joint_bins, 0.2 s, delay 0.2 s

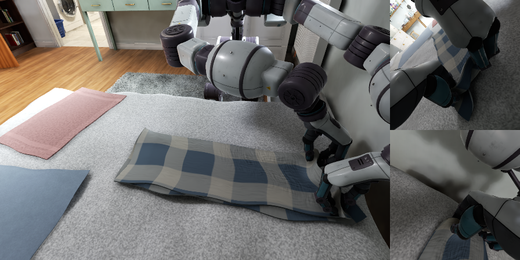R joints 126 -2 -84 58 95 -64 -28, 855 294 59, -2 -11 -99, 9 99 -11, 4, tips 20 47 152, 29 71 153, 6 72 154. L joints 121 35 -69 47 102 -82 -86, 987 334 37, 12 14 -98, 3 99 14, 3, tips 23 -50 152, 29 -74 155, 6 -74 154. Torso joints 125. Camera 1357 73 544, -75 -20 -63, -22 97 -5

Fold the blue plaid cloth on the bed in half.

128 128 128 128 128 128 128 0 128 128 128 128 128 128 128 128 128 127 128 128 127 128 128 127 1 129 126 127 128 129 127 128 128 128 128
